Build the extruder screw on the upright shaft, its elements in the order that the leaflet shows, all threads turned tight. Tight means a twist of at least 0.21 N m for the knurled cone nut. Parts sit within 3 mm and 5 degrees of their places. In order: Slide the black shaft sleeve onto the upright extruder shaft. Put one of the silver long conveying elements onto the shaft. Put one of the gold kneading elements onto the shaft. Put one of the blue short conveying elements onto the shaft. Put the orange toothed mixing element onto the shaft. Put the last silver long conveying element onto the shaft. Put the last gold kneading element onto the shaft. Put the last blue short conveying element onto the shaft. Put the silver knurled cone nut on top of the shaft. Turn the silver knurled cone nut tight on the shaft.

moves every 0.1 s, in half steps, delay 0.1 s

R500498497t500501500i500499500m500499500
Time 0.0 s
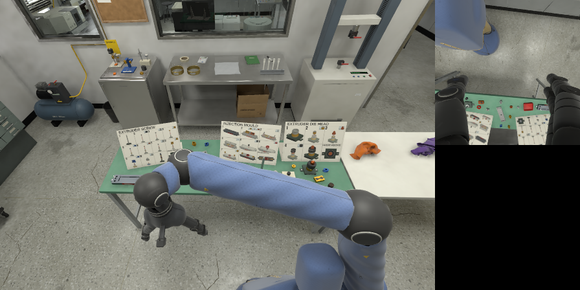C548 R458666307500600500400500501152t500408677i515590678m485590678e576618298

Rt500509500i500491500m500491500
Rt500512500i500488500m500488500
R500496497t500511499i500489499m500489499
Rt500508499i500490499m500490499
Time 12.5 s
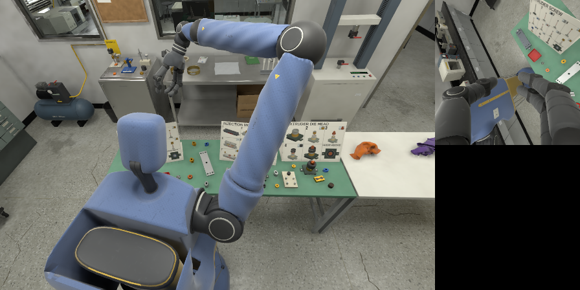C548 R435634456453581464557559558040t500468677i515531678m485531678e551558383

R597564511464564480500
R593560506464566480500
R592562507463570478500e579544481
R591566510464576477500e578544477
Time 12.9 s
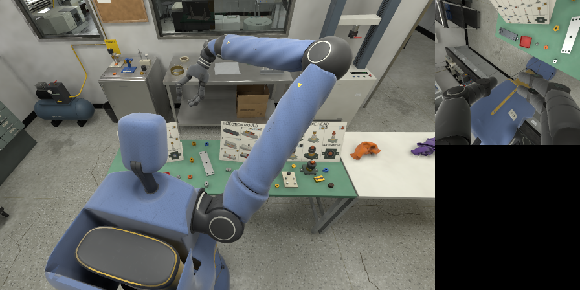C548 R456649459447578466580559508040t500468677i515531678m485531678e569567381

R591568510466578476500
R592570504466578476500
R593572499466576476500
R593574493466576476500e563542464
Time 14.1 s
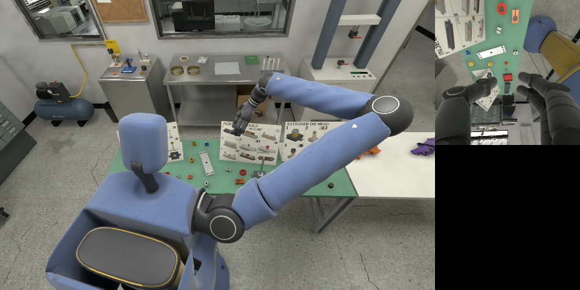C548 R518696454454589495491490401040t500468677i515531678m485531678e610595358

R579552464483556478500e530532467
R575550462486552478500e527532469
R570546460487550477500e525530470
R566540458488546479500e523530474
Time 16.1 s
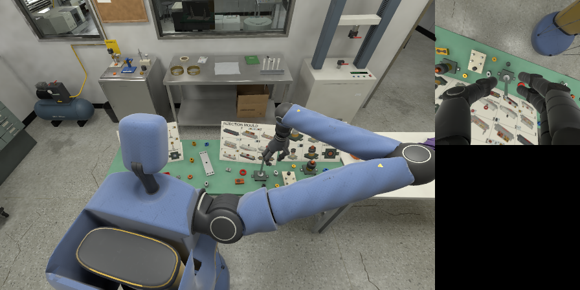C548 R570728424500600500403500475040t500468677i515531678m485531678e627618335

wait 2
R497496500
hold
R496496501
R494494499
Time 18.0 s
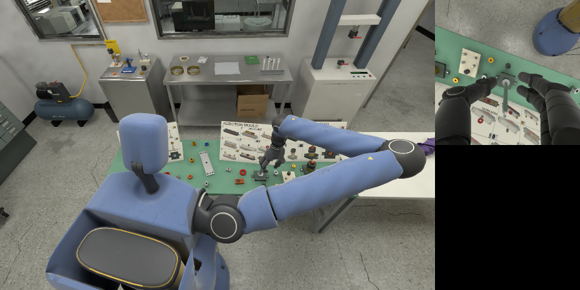C548 R568751426500600499403500476040t500468677i515531678m485531678e629626346

R494608505e506552541
R495610504e503554543
R495608504e504554540
R495594504e511572524
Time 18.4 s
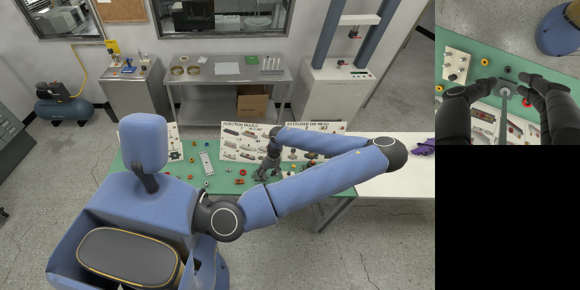C548 R567774427500600499403500476040t500468677i515531678m485531678e629635357

R494576502e516588508
R497558500502500499500e519584495
R499542498e514570492
R499522498e508542491
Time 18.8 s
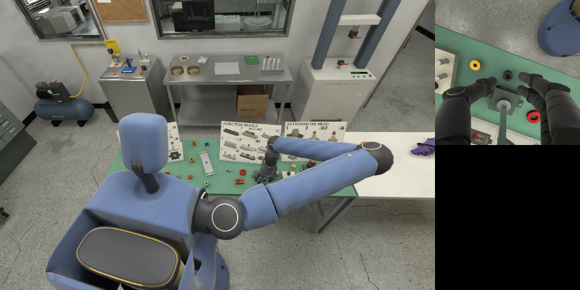C548 R567792428500600499403500476040t500468677i515531678m485531678e631650362

R499508498
hold
hold
R496512501e505522496
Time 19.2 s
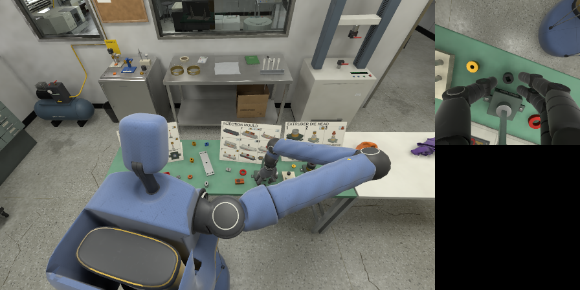C548 R567795428500600500403500476040t500468677i515531678m485531678e632654362

R495526504e506544498
R497530502e506548495
R497526500e505538494
R499518498e505528491
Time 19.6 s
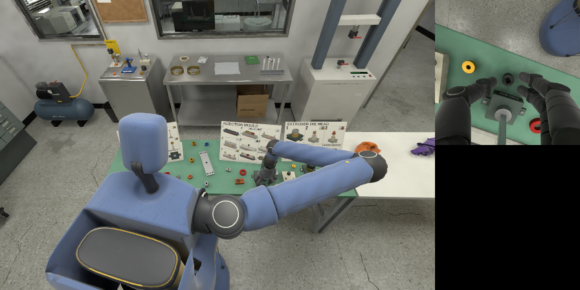C548 R567800429500600499403500476040t500468677i515531678m485531678e632661362

R497512500e505524491
R497506500e504518492
hold
Rt500505500i500495500m500495500
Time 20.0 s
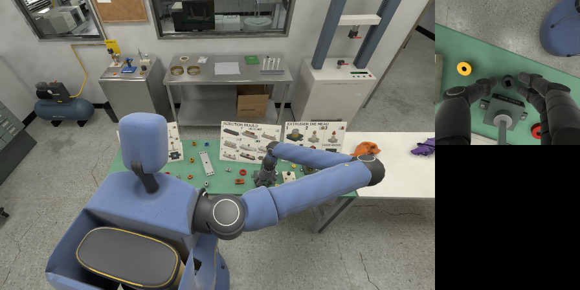C548 R567803429500600500403500475040t500468677i515530678m485530678e633665361

hold
Rt500505500
Rt500505500i500495500m500495500
Rt500505500i500495500m500495500
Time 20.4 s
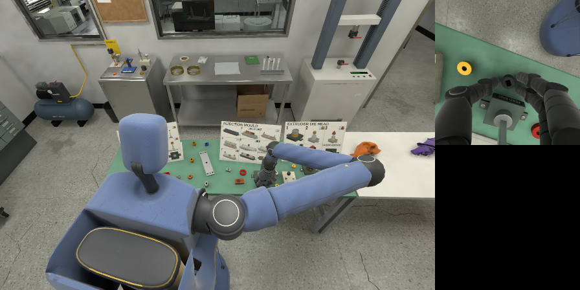C548 R567803429500600500403500476032t500472677i515526678m485526678e633665361

Rt500505500
Rt500505500i500495500m500495500
Rt500505500i500495500m500495500
Rt500505500
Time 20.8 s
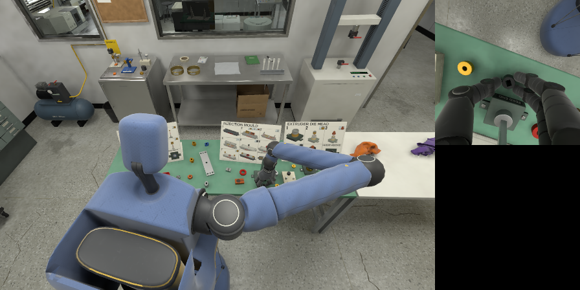C548 R567803429501600500403501476022t500477677i515521678m485521678e633665361

Rt500500499i500501500m500495500
Rt500503498i500498499m500499499
Rt500506498i500496499m500497499
Rt500510497i500494498m500496498
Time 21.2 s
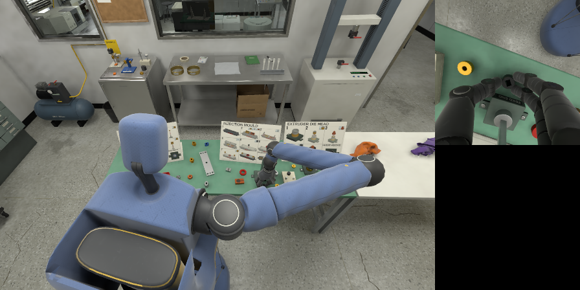C548 R567803429501600500403501475019t500478677i515520678m485518678e633665361

R498500497
R498496497t500508497i500494498m500495498
R498490497e503510490
R496480498t500507498e507518479
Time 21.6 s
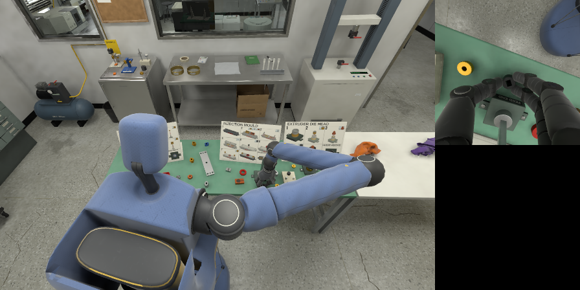C548 R567803429500600500403500476017t500480676i515519678m485518678e633665361

R496472498e507510479
R499468498e505502484
R497466500e505490486
R497474500
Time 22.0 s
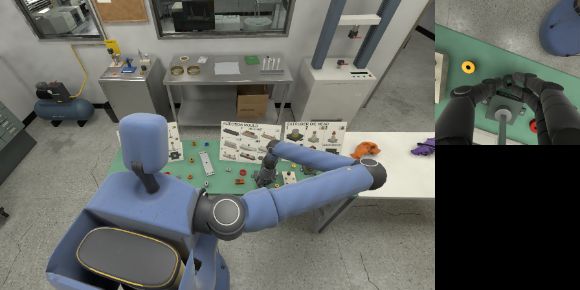C548 R567798429500600500403500476017t500480676i515519678m485518678e634667358

hold
hold
hold
hold
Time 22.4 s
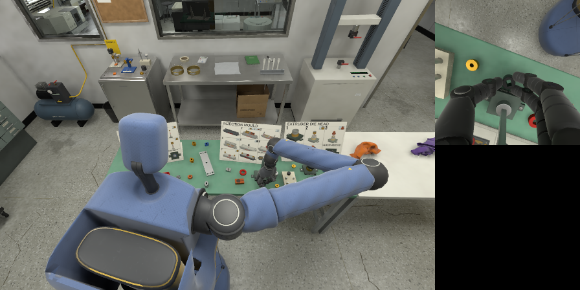C548 R567796429500600500403500476017t500480676i515519678m485518678e634666358

hold
R498498497
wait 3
R497476500500496500500
R497454500500492500500
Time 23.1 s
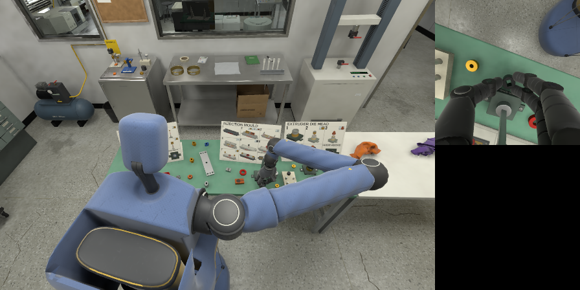C548 R567796429500600500403500475017t500480676i515519678m485518678e634666358

R500434503500482500500
R502422506500472500500
R503408510500466500500e501462482
R504400515500466500500e497458487
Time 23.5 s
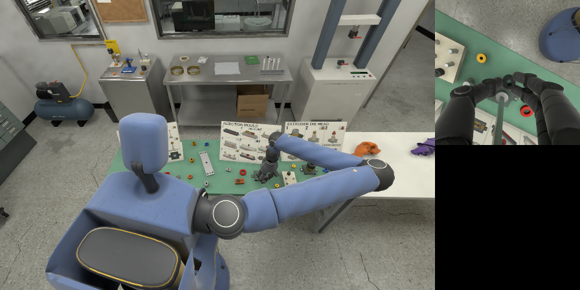C548 R567781430500600500408500461017t500480676i515519678m485518678e634661354

R502396519497466500500e496456495
R502396522497464500500e494458499
R502398522497464500500e494458499
R500402523497466500500e492456503
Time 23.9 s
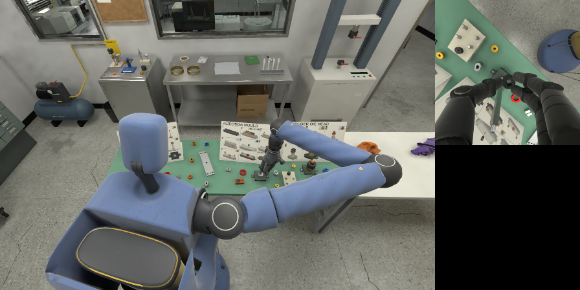C548 R568760434500600500421500438017t500480676i515519678m485518678e634652352

R492406529499466498500e485438514
R481418535499464498500e475418527
R471434541497464500500e467408539
R462450545498464501500e460410546
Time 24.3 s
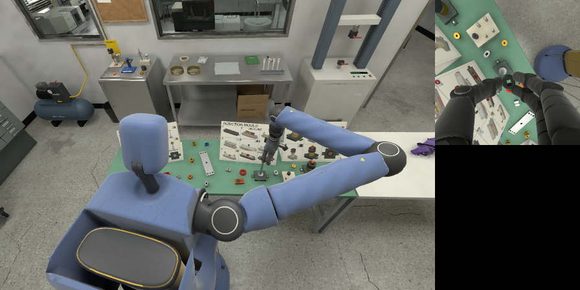C548 R567743440500600499440499420017t500480676i515519678m485518678e630638355

R462468542500468500500e464436545
R467484536500472500500
R477504526500480500500
R485516519500488500500
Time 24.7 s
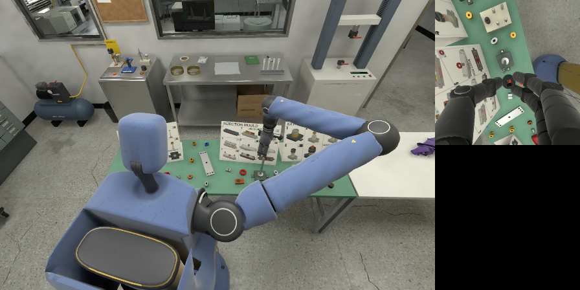C548 R560737449500600498459498409017t500480676i515519678m485518678e623624365

R492514509
hold
R496496498
hold
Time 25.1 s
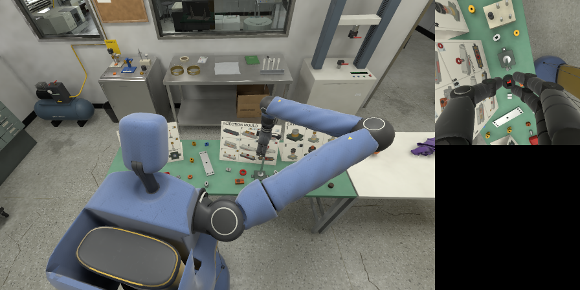C548 R559740451500600498462498408017t500480676i515519678m485518678e621624369

R499498498
R512504496502500499500
R522512493502502499500
R519520492
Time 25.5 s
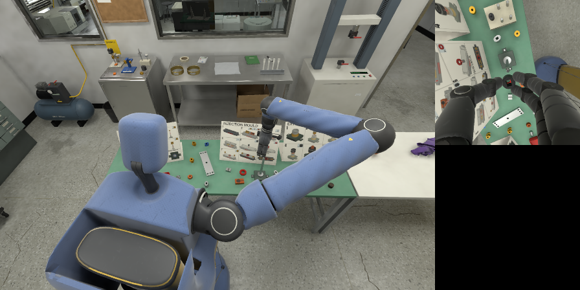C548 R560741451501600499462499408017t500480676i515519678m485518678e622625369

R511524494
R502524499502500499500
R497520500
R496518498e504508499
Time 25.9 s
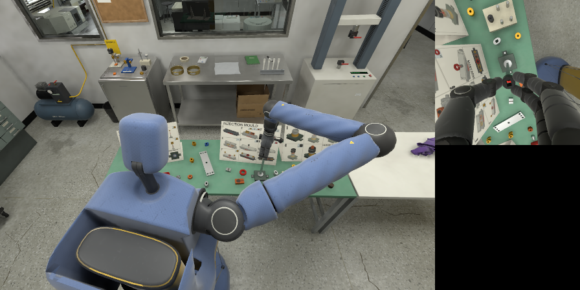C548 R563747450501600499461499408017t500480676i515519678m485518678e624629367

R498518497
R499522498
R499526498501500502500
R500536497506500511500
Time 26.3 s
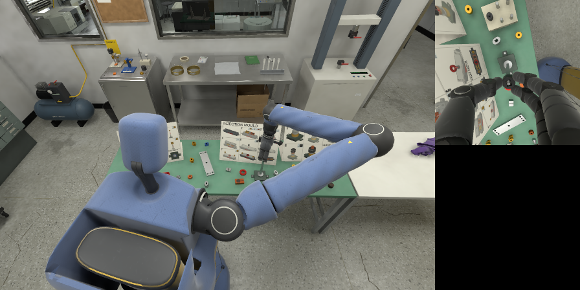C548 R563752450501600499461499408017t500480676i515519678m485518678e624630369

R500546497510500520500
R504556495512500529500
R504556495514500535500e547600408
R504556495517500535500e542600401
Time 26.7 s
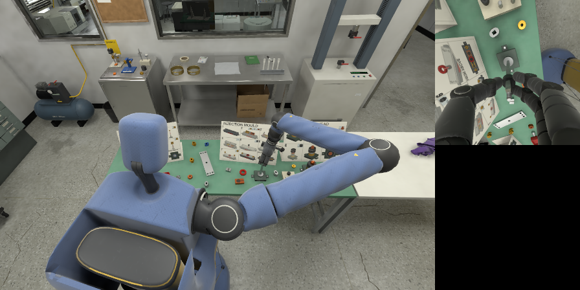C548 R563762450485599505461499408017t500480676i515519678m485518678e630641360

R505558496516500533500
R502564499511500524500
R499570498508500514500
R499572498505502506500
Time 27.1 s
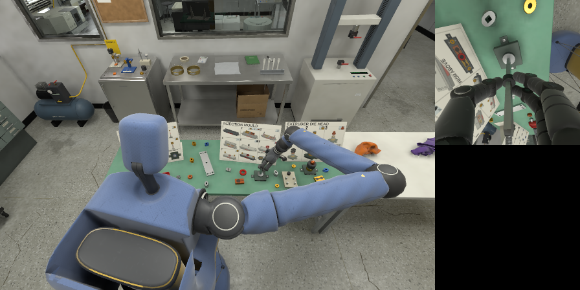C548 R564775450466593513462499408017t500480676i515520677m485518678e636657345

R499568498
R499560498
R499548498e501534504
R499534498e500528503
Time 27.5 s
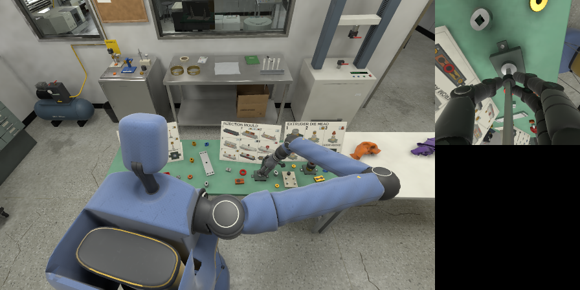C548 R564789450464592514461499408017t500480676i515520677m485518678e636664346

R499524498t500505499i500495499m500496499e502522499
R499512498t500502500i500498500m500499500e498512501
Rt500499500i500501500m500501500
Rt500498500i500502500m500502500
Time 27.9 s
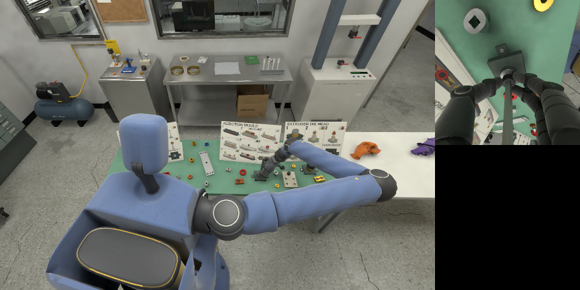C548 R564793449464592515461499408018t500479677i515520678m485519678e636668347

Rt500497500i500503500m500503500
Rt500496499i500504500m500504499
Rt500493499i500509500m500508499
Rt500494500i500507500m500507500
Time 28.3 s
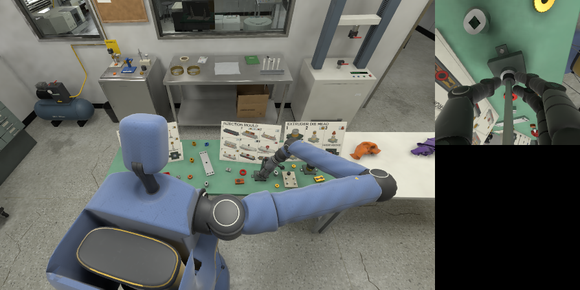C548 R564794450464592515461499408026t500475676i515524678m485523678e636668347

Ri500504500
hold
Rt500499500
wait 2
R499480498t500495500i500504500m500505500
R499460498
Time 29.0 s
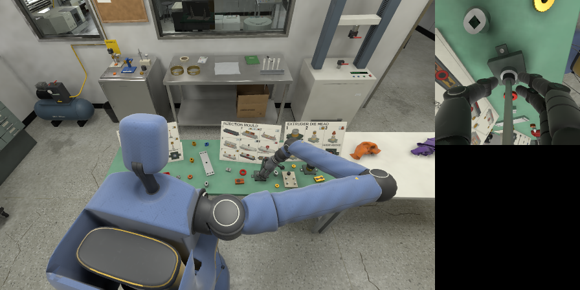C548 R564794450464592515461500408037t500470677i515529678m485528678e636668347

R496436498
R494420499
R497404500e499472483
R497396500498498497500e500462487
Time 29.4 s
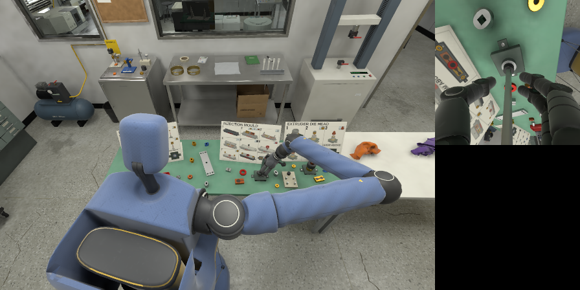C548 R564782449464592515461500408046t500465677i515533678m485533678e637665343

R494394499492498486500e492450522
R493398501488500474500e483438554
R490404503485500468500e478430570
R493412501485500468500e474428571
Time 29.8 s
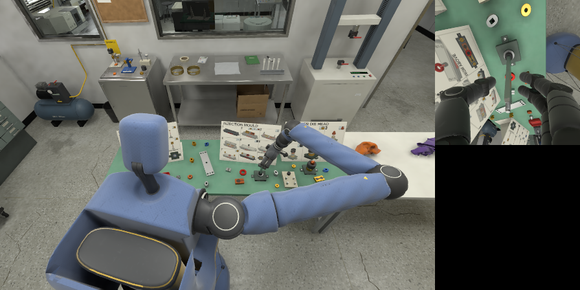C548 R564761449473596512461500408046t500465677i515533678m485533678e636655345

R501436494488498479500
R510464487493498488500
R527508479495496494500
R540542479497494492500
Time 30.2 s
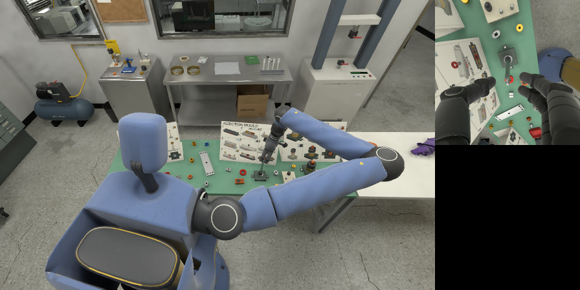C548 R565748448488599505461500408046t500465677i515533678m485533678e632644353

R547572489497494492500
R548584500497496492500e501530512
R551588511498496491500e499526518
R552586515498496491500
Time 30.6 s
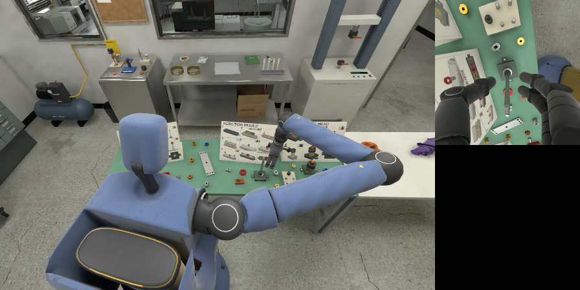C548 R575762446492600502465499406046t500465677i515533678m485533678e633649354

R552584518498496491500
R550582519500496490500
R542576515501496492500
R531564511501498494500e496522521
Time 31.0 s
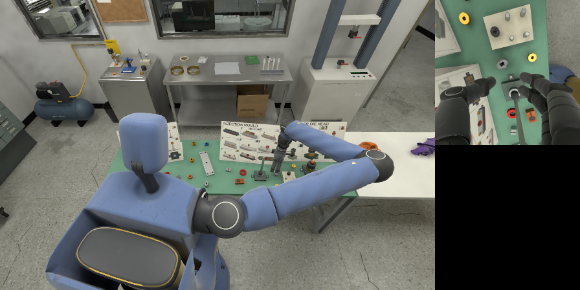C548 R586780450498600500468499405046t500465677i515533678m485533678e632655360

R516550508
R506536505
R499518498502498499500
R498504497
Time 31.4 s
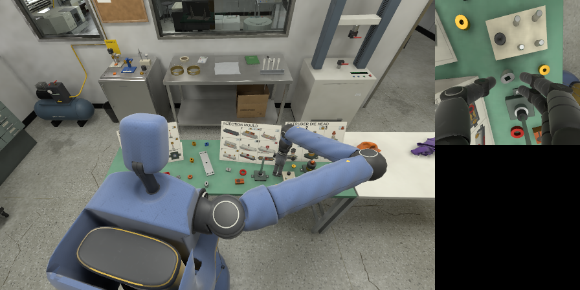C548 R591792452500600499468499405046t500465677i515533678m485533678e632659363

R497496500502500499500
hold
hold
R496512501
